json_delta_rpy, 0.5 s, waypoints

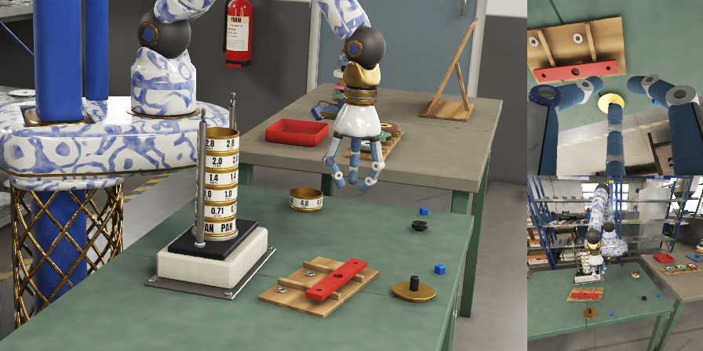R 338 -385 924, -1 1 -100, 100 7 -1, 31, tips 0 -24 146, 20 12 146, -21 12 147. Base. Camera -350 -1828 1384, 32 91 -28, 95 -32 4

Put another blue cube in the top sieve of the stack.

{"arm": {"position": {"x": 159.4, "y": -48.4, "z": -111.1}, "rotation": {"roll": -0.3, "pitch": -0.4, "yaw": -13.2}, "thumb": {"thumb_x": 0.0, "thumb_y": -0.1, "thumb_z": 0.0}, "index": {"index_x": 0.3, "index_y": -0.1, "index_z": -0.1}, "middle": {"middle_x": 0.5, "middle_y": -0.2, "middle_z": -0.1}}}
